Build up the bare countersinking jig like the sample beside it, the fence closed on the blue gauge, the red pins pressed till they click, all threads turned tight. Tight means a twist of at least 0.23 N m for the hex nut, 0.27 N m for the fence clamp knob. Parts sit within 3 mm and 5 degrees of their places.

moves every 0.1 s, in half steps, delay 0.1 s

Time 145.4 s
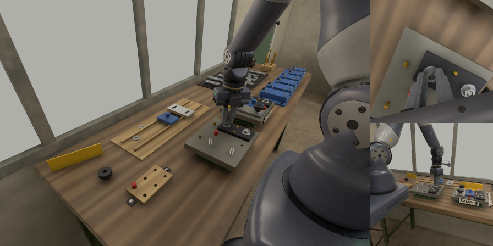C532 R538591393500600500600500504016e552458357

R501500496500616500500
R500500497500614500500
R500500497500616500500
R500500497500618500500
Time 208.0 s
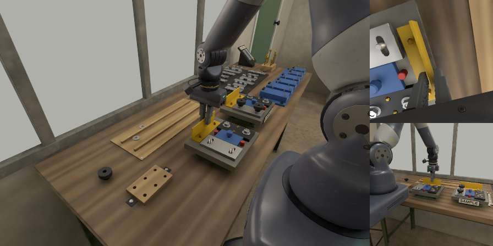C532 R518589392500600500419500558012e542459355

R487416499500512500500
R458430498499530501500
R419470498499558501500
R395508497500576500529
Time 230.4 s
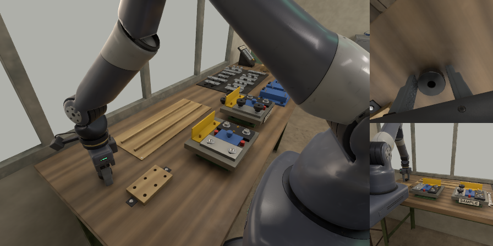C532 R443610346500600499441500581044e495486331

R504502498500500500460
hold
hold
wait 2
R506482500
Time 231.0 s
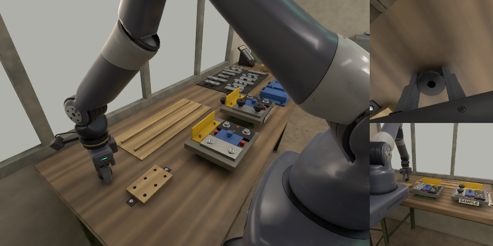C532 R443610346500600499441500581037e495486331

R514460500500496500500
R541446506500484500500
R571446510500472500500
R587450513500468500500
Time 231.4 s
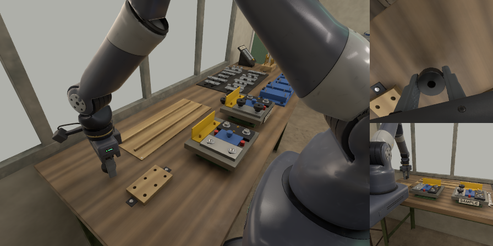C532 R449602346500600499435500576037e499480331

R592458513501466499500
R592466513501464499500
R591470512500464500500
R591472512499466499500
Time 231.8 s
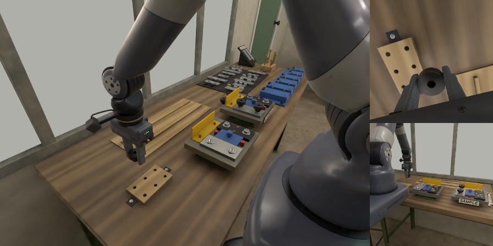C532 R468594349499600500417500556037e512467332

R594474512500466500500
R592476513501466499500
R592478513501464499500
R592480513500464500500
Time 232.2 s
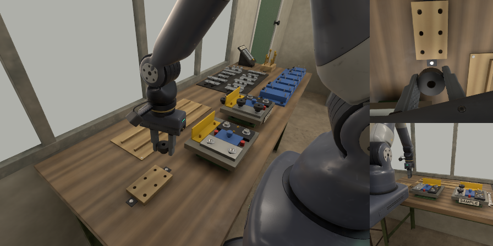C532 R488588352500600500405500533037e524458333

R591480512500464500500
R592482513501464499500
R591484512500466497500
R591488512499466499500
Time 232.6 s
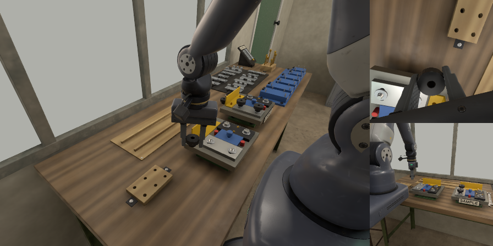C532 R508585355500600500400500506037e537451333

R592490513500464500500
R591496515501464499500
R588502512501466499500
R568512510501474499500
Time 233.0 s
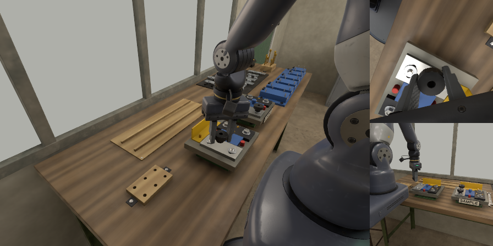C532 R528583358500600499402500480037e549448333

R547520506501482499500
R523518505500490500500
R507510501
R500504500
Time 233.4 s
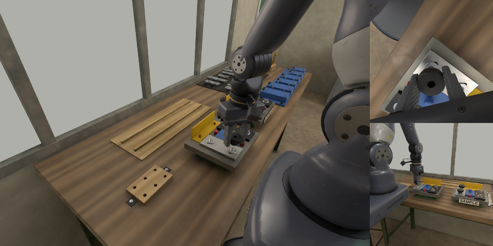C532 R536587359500600499405500469037e552448337

R500502500
hold
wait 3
R499500499
hold
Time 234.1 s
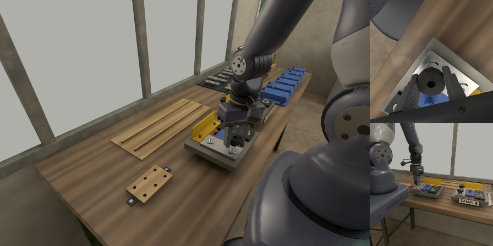C532 R536587359500600499405500469037e551449338

hold
R500500500
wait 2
R501504501
R500510503
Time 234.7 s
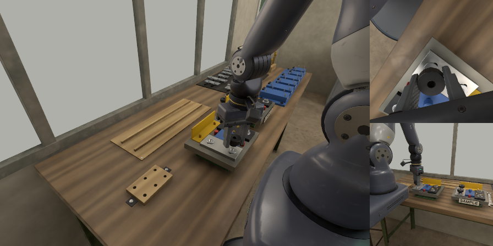C532 R536587359500600499405500469037e551449338

R500512503
R501512501
R501510499
R501508499
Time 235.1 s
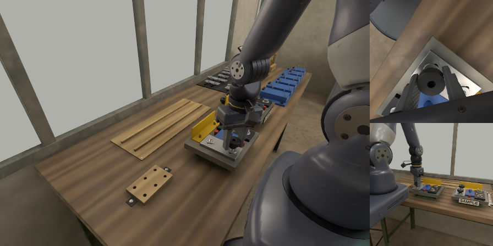C532 R536590359500600499405500469037e549450341

R500508500
R500508500
hold
hold
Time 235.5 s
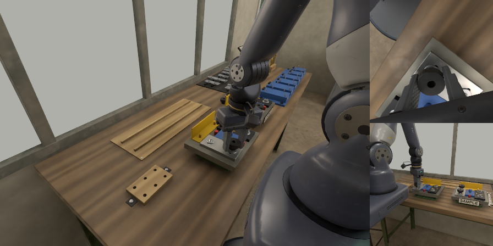C532 R536591359500600499405500469037e548451342

R500506500500550500500
R500506500500598500500
R500506500500618500500
R500506500499620499500
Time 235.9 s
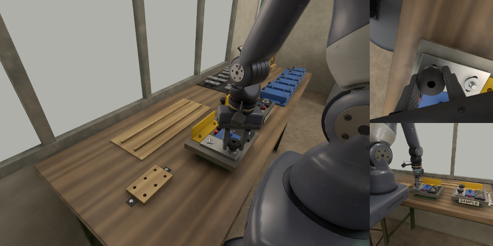C532 R536591359500600500401500514037e548451342

R500506500499620499500
R499506501499620499500
R499506501499620499500
R499506501499618499500
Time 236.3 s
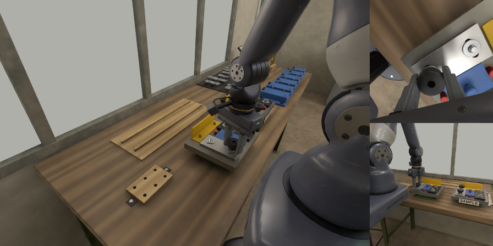C532 R536591359500600499449500586037e548451342

R499506501499620499500
R499506501499620499500
R499506501499620501500
R499506501499620501500
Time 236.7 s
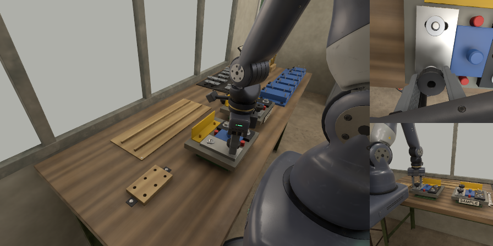C532 R536591359500600500536500593037e548451342

R499506501497618500500
R499506501497620500500
R499506501499620501500
R500506503500620500500
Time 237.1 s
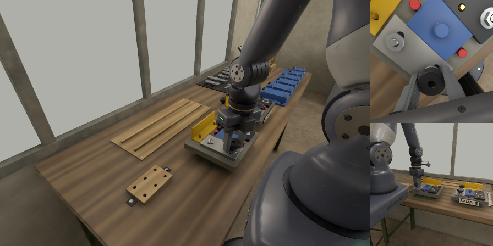C532 R536591359500600499595500532037e548451343

R500506503500620500500
R500506503500622500500
R501506501500620500500
R501506501500620500500
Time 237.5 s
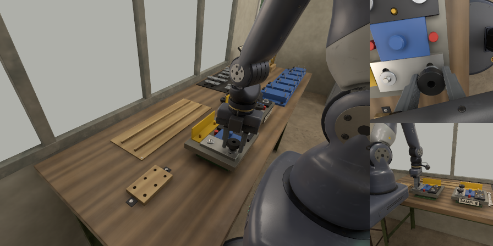C532 R536591359500600500584500446037e548451343

R501506501500620500500
R500506500500620500500
R500506500500620500500
R500506500500620500500
